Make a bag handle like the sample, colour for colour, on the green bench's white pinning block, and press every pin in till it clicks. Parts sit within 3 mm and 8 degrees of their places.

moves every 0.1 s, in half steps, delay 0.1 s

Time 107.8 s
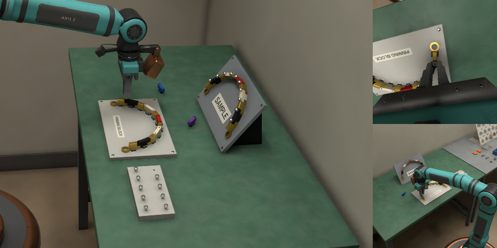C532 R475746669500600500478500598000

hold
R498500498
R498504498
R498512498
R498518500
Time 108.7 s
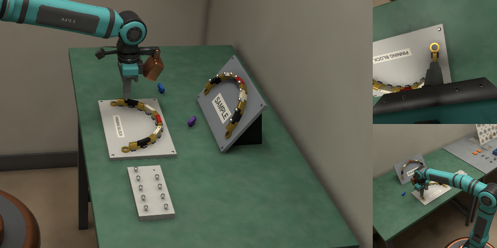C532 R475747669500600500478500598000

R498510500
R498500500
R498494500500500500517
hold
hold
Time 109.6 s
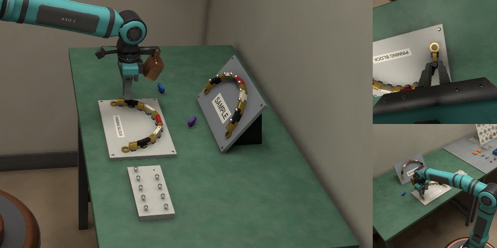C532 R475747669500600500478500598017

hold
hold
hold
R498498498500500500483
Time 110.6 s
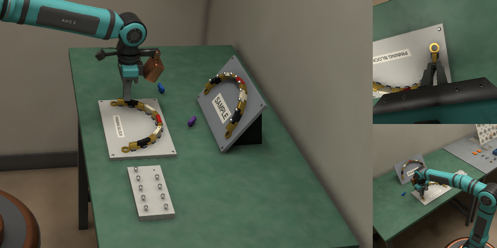C532 R475749669500600500478500598010

hold
R498498498
hold
hold
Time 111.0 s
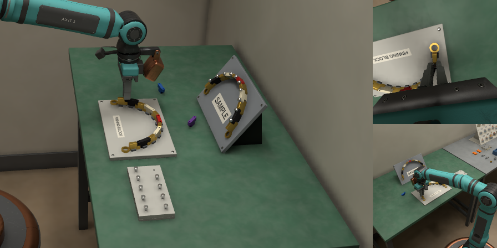C532 R475748669500600500478500598010

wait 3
R498502500
R498506500
R498506500
R498502500500500500513
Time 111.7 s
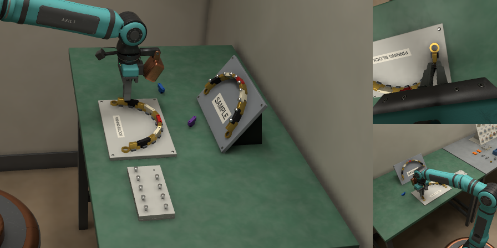C532 R475748669500600500478500598010

hold
hold
hold
R498494498
R499482496
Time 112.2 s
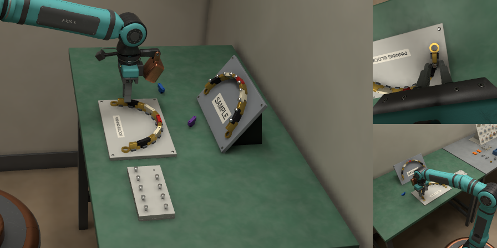C532 R475749669500600500478500598023

R498466489
R501458467
R507460440
R513470407
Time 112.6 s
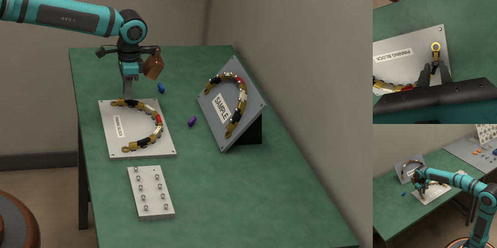C532 R475744666500600500478500598023

R516482385
R517490371
R518496365
R517498362
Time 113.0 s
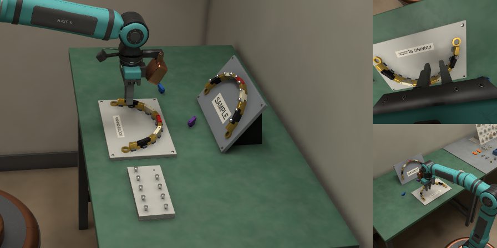C532 R478741651500600501478499598023

R517498362
R517498360
R519498361
R519498361
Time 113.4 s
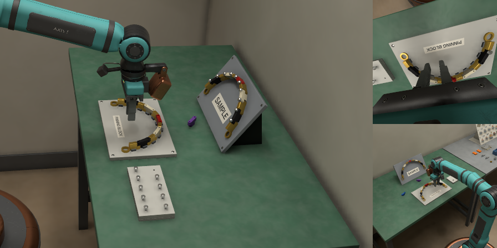C532 R481741629500600501478499598023

R519498363
R519498363
R519500363
R518506367
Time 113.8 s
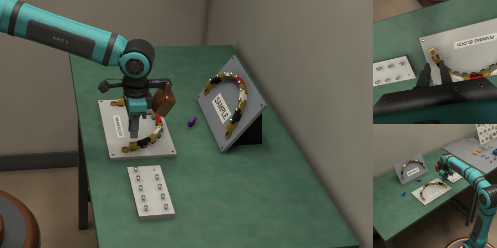C532 R484741606500600501478499598023

R515512378
R511524408
R507532442
R502530472
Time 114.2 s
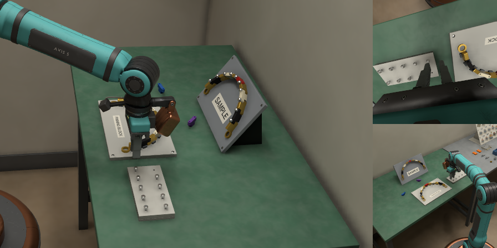C532 R487743586500600501478499598023

R500524490
hold
hold
hold
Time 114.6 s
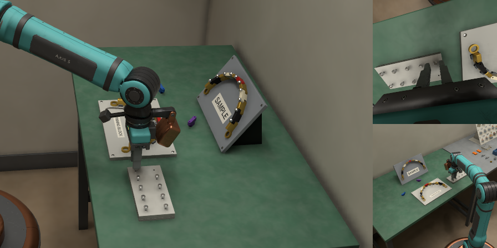C532 R488748582500600500478500598023

hold
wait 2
R499498504
hold
hold
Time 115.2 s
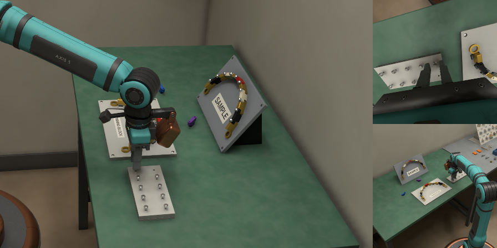C532 R488748583500600500478500598023

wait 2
R498506502
R498514502
R498516500
R500514500
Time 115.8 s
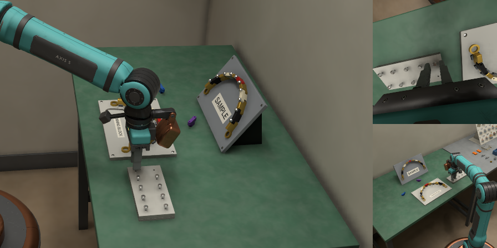C532 R488749583500600500478500598023

hold
hold
R498500502
R498498502500500500477
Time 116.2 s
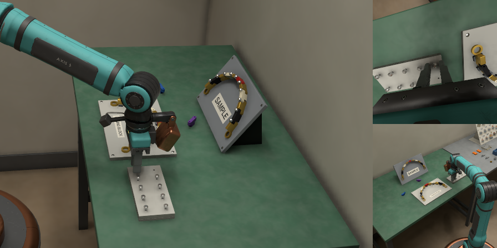C532 R488751583500600500478500598023

hold
hold
hold
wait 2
R498486500
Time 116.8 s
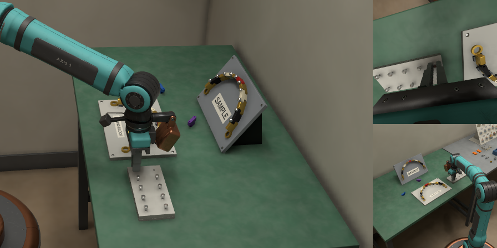C532 R488751583500600500478500598010

R498470502
R498446510
R496430526
R494432562
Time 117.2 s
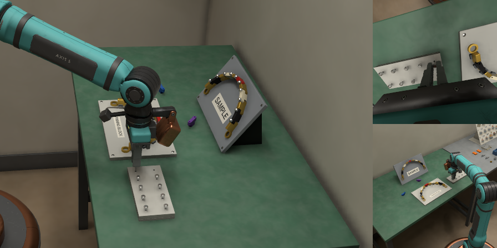C532 R488744584500600500478500598010

R492446597
R492464623
R492478636
R491490639
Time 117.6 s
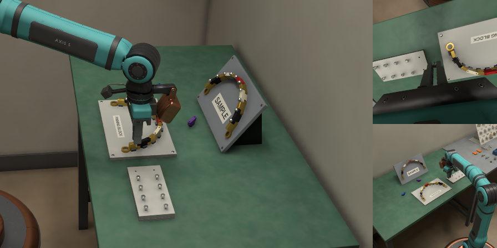C532 R487738599500600499478500598010

R490496641
R490498643
R490498643
R490498643
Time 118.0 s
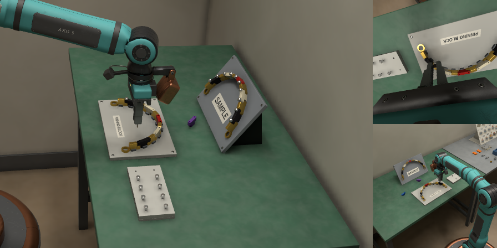C532 R486737625500600499478501598010

R490498643
R490498641
R490498641
R491502637
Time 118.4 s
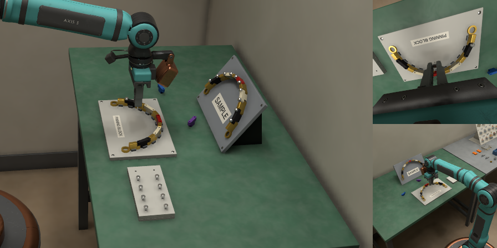C532 R485737648500600499478501598010

R491508629
R492520597
R494530562
R497530530
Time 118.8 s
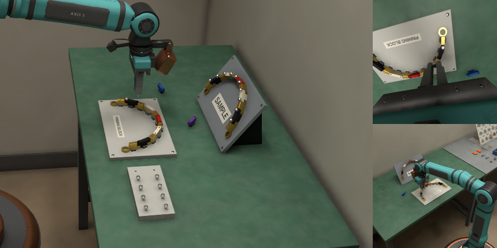C532 R484739665500600499478501598010

R497522512
R498512502
hold
hold
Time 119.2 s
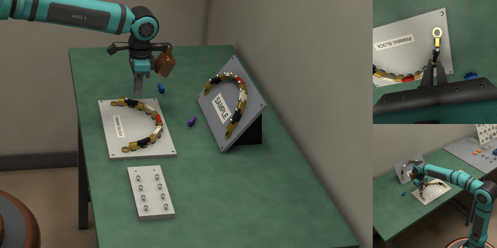C532 R483743667500600500478500598010

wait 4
R498498498
hold
hold
R498502498
R497506497500502498500
R497512497
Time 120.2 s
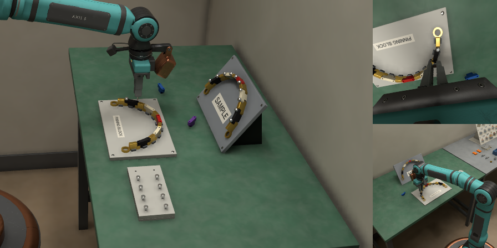C532 R484743667500600500478500598010

R497516497
R498520500
R498524500
R498528500
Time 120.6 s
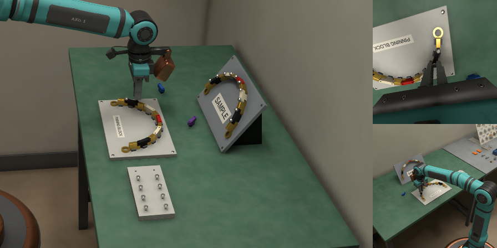C532 R483746667500600500479500598010

R498530500
R498524500
hold
R498500498
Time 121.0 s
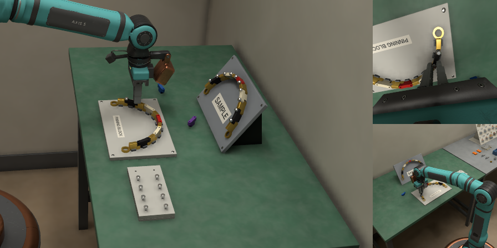C532 R483749667500600500479500598010

R500486498
hold
R498488500
hold
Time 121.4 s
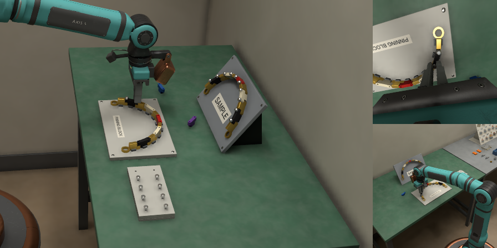C532 R484748667500600500479500598010

hold
hold
hold
hold
R498502498
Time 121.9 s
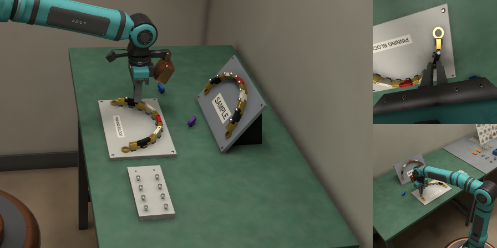C532 R483748667500600500479500598010

R498506498
R498508498
R498504500500500500513
hold
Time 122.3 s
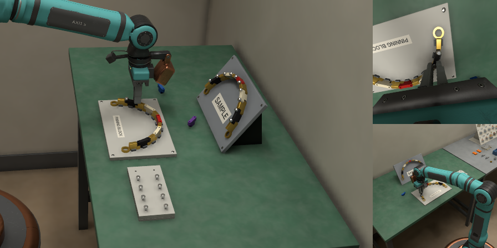C532 R483749667500600500479500598010

hold
hold
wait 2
R498486500
R498474500
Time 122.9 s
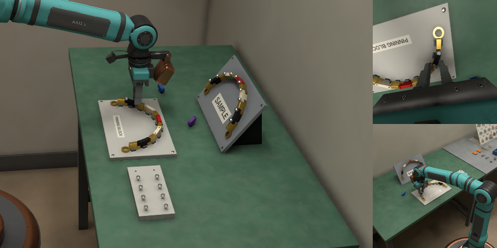C532 R483749667500600500479500598023

R498474500
R498482498
hold
hold
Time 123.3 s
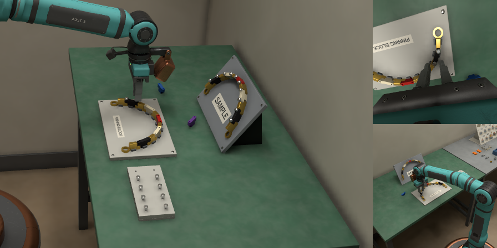C532 R483746667500600500479500598023

R498496500500500500477
hold
hold
hold
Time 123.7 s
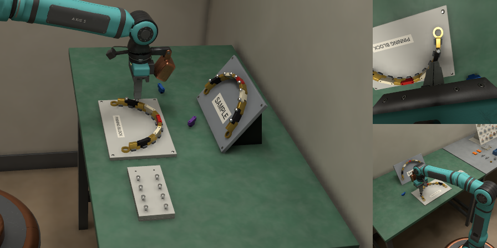C532 R483746667500600500479500598000

R498500498
R498504498
R498508500
R498514500
R498520500
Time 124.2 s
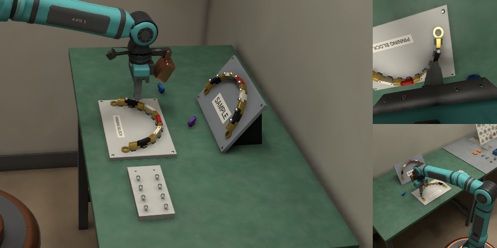C532 R483746667500600500479500598000

R498522500
R498522500
hold
R498514500
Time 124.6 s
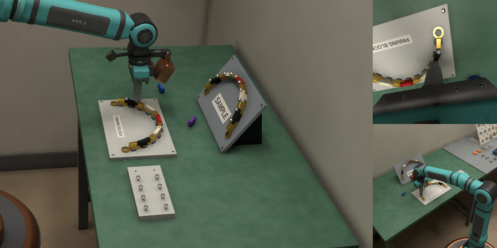C532 R483747667501600500479500598000

R498506500
R498498500500500500517
R498496500
hold
hold
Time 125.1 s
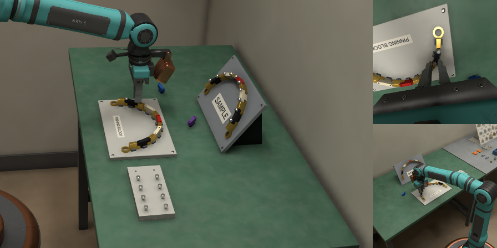C532 R484748667500600500479500598017

hold
R498502500
R498508500
hold
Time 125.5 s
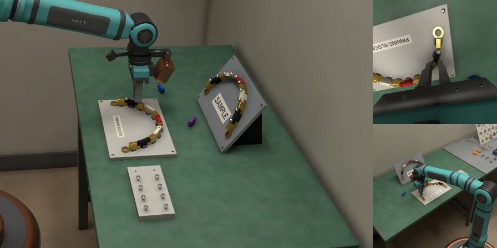C532 R483748667500600500479500598017

R498504498
hold
R498498498500500500483
hold
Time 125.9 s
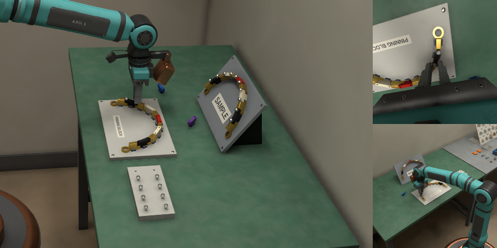C532 R483749667500600500479500598014

hold
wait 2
R498492500
R498486500
R498488500
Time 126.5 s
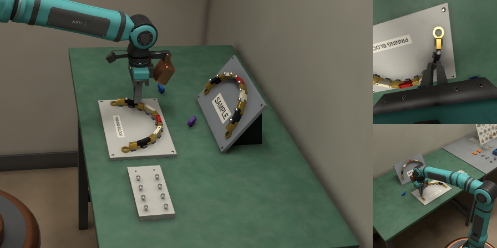C532 R483749667500600500479500598010

R498494500
hold
hold
hold
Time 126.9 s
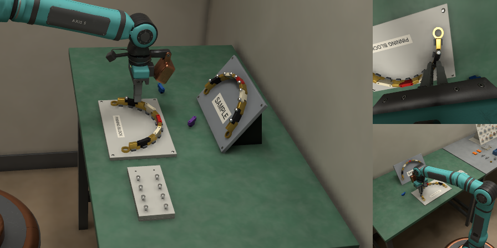C532 R483748667500600500479500598010

hold
hold
R498502498
R498506498
hold
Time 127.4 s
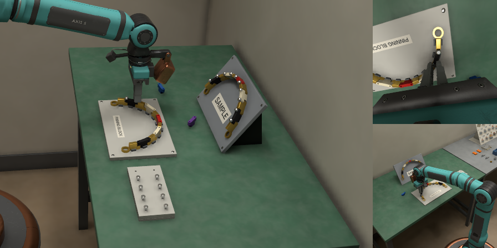C532 R483748667500600500479500598010

R498502500500500500513
hold
hold
hold
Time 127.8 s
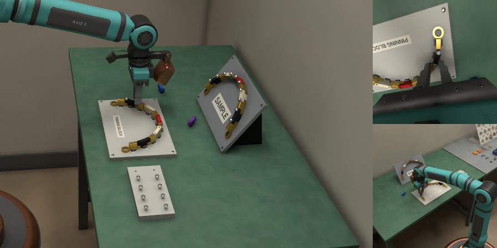C532 R483749667500600500479500598023

R498494498
R499480496
R501464488
R506458462
R511460433
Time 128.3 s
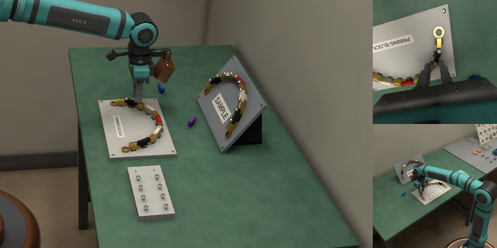C532 R484745665500600500479500598023

R518472399
R523480378
R526490364
R527494358
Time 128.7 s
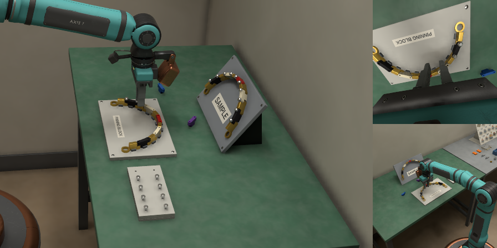C532 R487742650500600501479499598023

R527496357
R527498357
R527498356
R527498356
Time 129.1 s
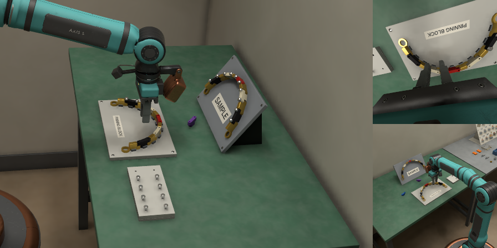C532 R492741627500600501479499598023

R527498356
R529500357
R529498357
R527500358
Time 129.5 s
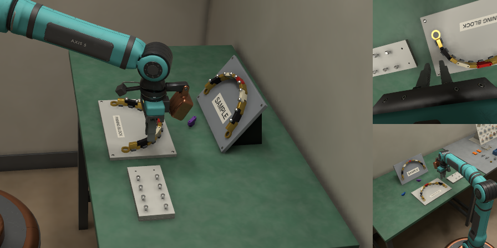C532 R497741604500600501479499598023

R526504360
R524510370
R520524400
R512532435
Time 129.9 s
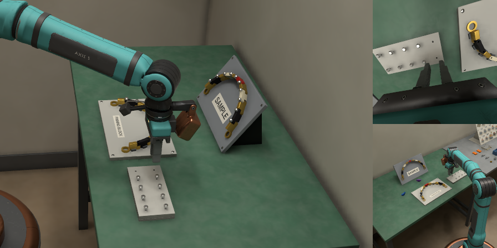C532 R501743579500600501479499598023

R505532468
R501524488
hold
hold
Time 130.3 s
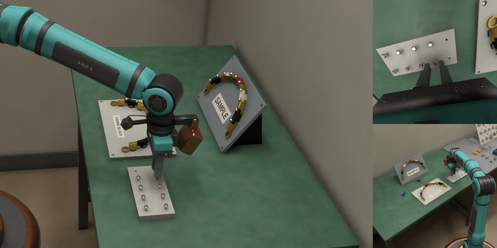C532 R502748575500600500479500598023

hold
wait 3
R499498504
hold
hold
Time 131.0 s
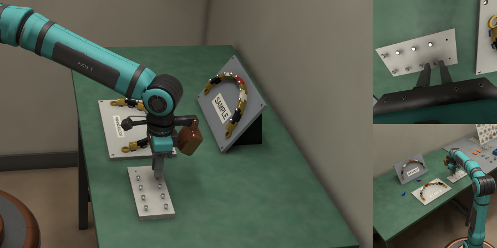C532 R502748576500600500479500598023

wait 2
R498506502
R498512502500498500500
R500516502
R500514502
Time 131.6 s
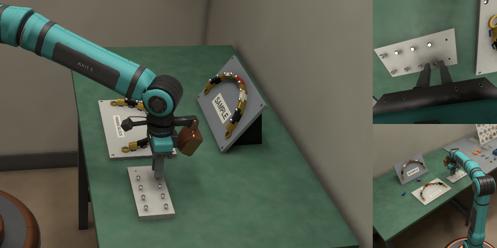C532 R502749576500600500478500598023

hold
R498504500
hold
R498498500500500500477
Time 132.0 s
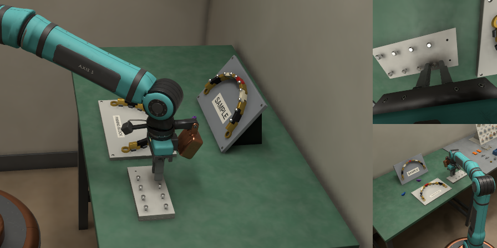C532 R503751576500600500478500598023

hold
hold
R498498502
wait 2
R498484502
